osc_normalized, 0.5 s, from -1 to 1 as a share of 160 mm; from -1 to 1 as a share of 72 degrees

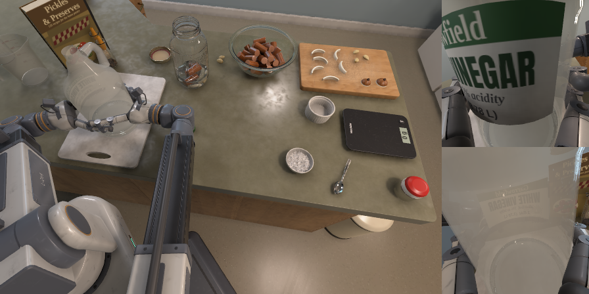R 259 551 110, -66 75 -1, 74 65 -15, 126, tips 0 -80 142, 12 81 141, -12 99 132. L 250 560 103, 97 -24 0, -24 -96 -15, 126, tips 0 85 140, 12 -76 145, -12 -72 147. Camera 277 -5 667, 28 37 -88, 81 -59 1

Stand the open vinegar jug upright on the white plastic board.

[0.069, -0.078, 0.001, 0.000, 0.000, 0.000, -1.00, 0.000, -0.193, -0.154, 0.000, 0.181, -0.126, 0.000, 0.035, -0.038, -0.102, 0.025, -0.003, -0.003, -0.001, 0.010, -1.00, 0.000, 0.104, -0.087, 0.000, -0.239, -0.160, 0.000, -0.275, -0.172]
